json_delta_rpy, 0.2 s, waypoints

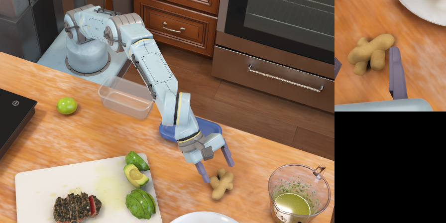R 675 -501 65, 60 -34 -72, -49 -87 1, 72. Camera 837 -1274 1244, -22 61 -77, 93 37 3

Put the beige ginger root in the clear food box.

{"arm": {"position": {"x": 0.5, "y": 7.9, "z": -13.3}, "rotation": {"roll": 0.0, "pitch": 0.0, "yaw": -0.2}}}
